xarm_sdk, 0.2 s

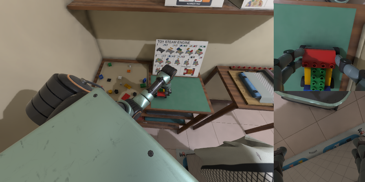R 103 -331 522, 0 0 -100, 97 26 0, 126, tips 0 -75 146, 12 74 147, -12 74 147. L 542 207 855, 1 -1 -100, -64 77 -1, 57, tips 0 37 145, 12 -37 147, -12 -37 147. Base. Head 44 56. Camera 103 49 1520, 40 39 -83, 69 -72 0
right.set_servo_cartesian([102.7, -331.1, 521.8, 180.0, 0.2, 104.9])
right.set_gripper_position(850)
right.move_thumb(0.0, -75.0, 145.6)
right.move_index(11.5, 73.7, 146.7)
right.move_middle(-11.5, 73.7, 146.7)
left.set_servo_cartesian([541.7, 206.9, 855.1, -179.2, -0.1, -140.1])
left.set_gripper_position(385)
left.move_thumb(0.0, 37.0, 145.0)
left.move_index(11.5, -37.2, 146.6)
left.move_middle(-11.5, -37.3, 146.5)
base.move(0.0, 0.0, 0.0)
head.move(43.9, 55.9)

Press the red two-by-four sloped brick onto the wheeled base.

right.set_servo_cartesian([103.1, -331.1, 521.7, 180.0, 0.2, 104.9])
right.move_thumb(0.0, -74.9, 145.6)
right.move_index(11.5, 73.6, 146.8)
left.set_servo_cartesian([541.6, 207.2, 849.4, -179.2, -0.1, -140.1])
left.set_gripper_position(287)
left.move_thumb(0.0, 7.8, 136.4)
left.move_index(11.5, -13.1, 141.6)
left.move_middle(-11.5, -13.3, 141.6)
base.move(-0.1, 0.0, 0.0)
head.move(43.7, 55.9)
